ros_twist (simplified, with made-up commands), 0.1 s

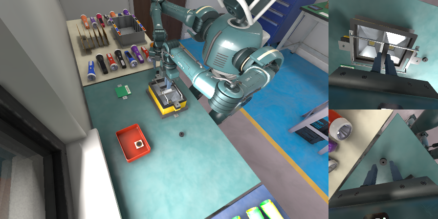R 321 -225 50, 0 -1 -100, -81 58 0, 35. L 379 10 124, 0 1 -100, 1 100 1, 12. Base. Camera 677 506 690, -30 -52 -80, -90 44 5

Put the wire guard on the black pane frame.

right_twist: {linear: {x: 0.000, y: 0.000, z: 0.000}, angular: {x: 0.00, y: 0.00, z: 0.00}}
right_gripper: {position: 0.035}
left_twist: {linear: {x: -0.006, y: -0.008, z: -0.005}, angular: {x: 0.00, y: 0.00, z: 0.00}}
left_gripper: {position: 0.000}
cmd_vel: {linear: {x: 0.000, y: 0.000}, angular: {z: 0.00}}
